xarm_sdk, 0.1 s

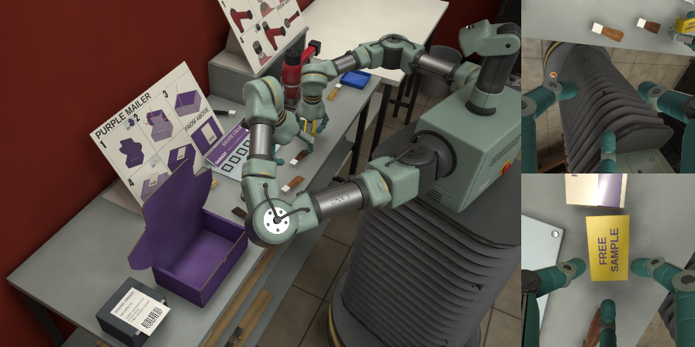R 513 47 835, 7 -8 -99, -99 -16 -6, 55, tips 0 -35 147, 31 18 147, -30 17 146. L 330 322 1041, 0 -44 -90, 87 -45 22, 72, tips 0 43 146, 38 -22 147, -38 -22 147. Base. Camera -301 997 1849, 53 -48 -70, -67 -75 0
right.set_servo_cartesian([512.7, 47.2, 834.7, -176.7, -5.4, -81.2])
right.set_gripper_position(327)
right.move_thumb(0.0, -35.3, 146.6)
right.move_index(30.6, 18.3, 146.7)
right.move_middle(-30.4, 17.4, 146.1)
left.set_servo_cartesian([330.0, 322.2, 1041.0, 166.2, 22.4, 57.5])
left.set_gripper_position(428)
left.move_thumb(0.0, 43.4, 146.4)
left.move_index(38.4, -21.9, 146.7)
left.move_middle(-38.0, -21.8, 146.9)
base.move(0.0, 0.0, 0.0)

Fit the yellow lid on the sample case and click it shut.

right.set_servo_cartesian([520.8, 38.2, 854.3, -179.5, -1.2, -78.6])
right.set_gripper_position(325)
right.move_thumb(0.0, -35.2, 146.6)
right.move_index(30.5, 18.1, 146.8)
right.move_middle(-30.0, 16.9, 146.2)
left.set_servo_cartesian([329.9, 322.0, 1041.0, 166.2, 22.4, 57.6])
left.set_gripper_position(427)
left.move_thumb(0.0, 43.2, 147.2)
left.move_index(38.0, -21.6, 147.2)
left.move_middle(-37.8, -21.6, 146.9)
